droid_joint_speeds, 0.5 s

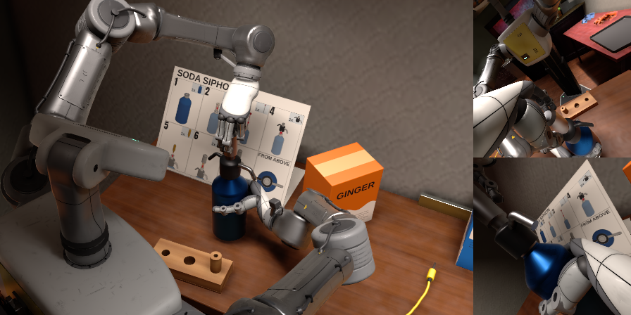R joints 81 9 -105 51 -139 -39 -48, 573 270 127, -59 79 -18, 80 60 0, 72, tips 11 4 133, 25 95 135, 8 89 137, -10 96 132. L joints 106 59 -120 74 -29 93 45, 585 253 313, 1 0 -100, 88 48 1, 46, tips 13 -20 134, 25 -82 136, 7 -82 135, -11 -44 71. Torso joints 811. Base. Camera -215 -567 1212, 54 54 -64, 72 -69 3

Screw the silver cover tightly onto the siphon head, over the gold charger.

[0.00, 0.00, 0.00, -0.01, 0.00, -0.01, 0.01, 0.45, 0.000, 0.000, 0.000, 0.000, 0.000, 0.000, 0.000, 0.000, 0.000, 0.000, 0.000, 0.000, 0.05, 0.36, -0.09, 0.43, 0.23, -0.85, 1.02, 0.55, 0.000, 0.000, 0.000, 0.000, 0.000, 0.000, 0.000, 0.000, 0.000, 0.000, 0.000, 0.000, 0.001, 0.000, 0.000, 0.000]
